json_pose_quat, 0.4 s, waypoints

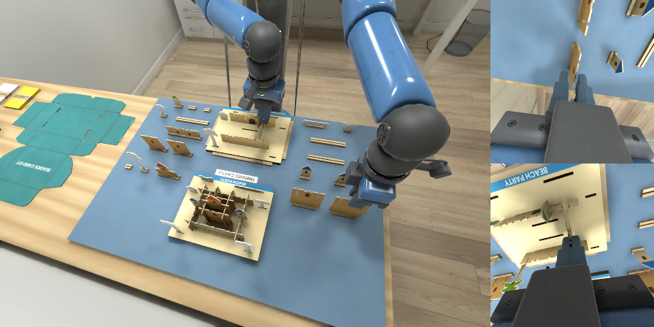R 421 114 933, -1 0 -100, 7 100 0, 2. L 619 364 941, 0 0 -100, -100 0 0, 15. Base. Camera 858 225 1421, -48 -22 -85, -27 96 -9
{"right": {"position": [0.421, 0.114, 0.933], "rotation": [0.003, -0.036, -0.999, 0.002], "gripper": 0.002}, "left": {"position": [0.619, 0.364, 0.941], "rotation": [0.000, -0.707, 0.708, 0.000], "gripper": 0.015}, "base": [0.000, 0.000, 0.000]}

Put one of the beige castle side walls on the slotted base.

{"right": {"position": [0.421, 0.119, 0.923], "rotation": [0.002, 0.000, -1.000, 0.001], "gripper": 0.000}, "left": {"position": [0.619, 0.364, 0.942]}}
